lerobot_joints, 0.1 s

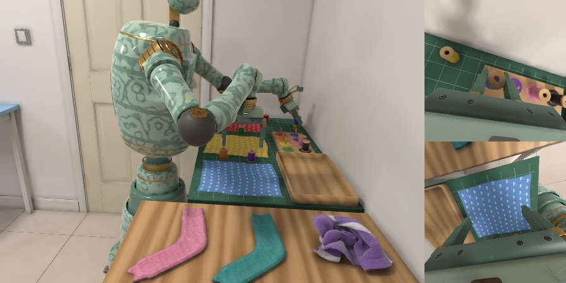R joints 51 58 -46 138 127 -137 30, 341 -250 163, 1 0 -100, -100 0 -1, 110. L joints 52 34 -42 84 55 -85 -118, 650 286 91, 57 6 -82, 9 -100 -1, 33. Torso joints 310. Base. Camera 270 -1186 521, -3 93 -36, 100 5 4
{"right_j1.pos": 51.4, "right_j2.pos": 58.5, "right_j3.pos": -45.9, "right_j4.pos": 138.0, "right_j5.pos": 127.3, "right_j6.pos": -137.1, "right_j7.pos": 29.8, "right_grip.pos": 100, "left_j1.pos": 51.7, "left_j2.pos": 34.1, "left_j3.pos": -42.4, "left_j4.pos": 84.5, "left_j5.pos": 54.6, "left_j6.pos": -85.1, "left_j7.pos": -118.0, "left_grip.pos": 30, "t1.pos": 310.3, "forward.pos": 0.0, "left.pos": 0.0, "turn_left.pos": 0.0}

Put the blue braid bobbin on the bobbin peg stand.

{"right_j1.pos": 51.4, "right_j2.pos": 58.5, "right_j3.pos": -45.9, "right_j4.pos": 138.0, "right_j5.pos": 127.3, "right_j6.pos": -137.1, "right_j7.pos": 29.8, "right_grip.pos": 100, "left_j1.pos": 51.5, "left_j2.pos": 33.6, "left_j3.pos": -42.7, "left_j4.pos": 84.1, "left_j5.pos": 53.8, "left_j6.pos": -84.5, "left_j7.pos": -117.8, "left_grip.pos": 27, "t1.pos": 310.3, "forward.pos": -0.1, "left.pos": 0.0, "turn_left.pos": 0.0}
